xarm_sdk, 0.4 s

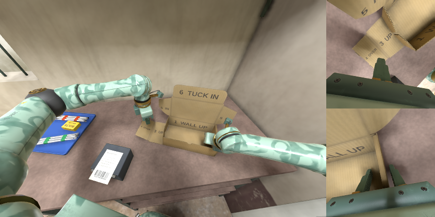R 496 -140 876, 52 0 -85, 1 -100 1, 46. L 467 192 955, 2 -4 -100, -81 -58 1, 0. Base. Head 15 43. Camera 145 23 1377, 70 19 -68, 27 -96 0
right.set_servo_cartesian([496.3, -140.1, 876.3, 179.7, -31.4, 0.9])
right.set_gripper_position(358)
left.set_servo_cartesian([467.3, 192.2, 954.6, 179.4, -2.7, -54.3])
left.set_gripper_position(0)
base.move(0.0, 0.0, 0.0)
head.move(15.5, 43.1)

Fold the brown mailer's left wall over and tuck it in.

right.set_servo_cartesian([498.4, -141.3, 869.2, 179.8, -32.2, 0.7])
left.set_servo_cartesian([473.0, 218.4, 942.8, 178.7, -6.9, -37.3])
left.set_gripper_position(2)
base.move(0.1, -0.1, 0.0)
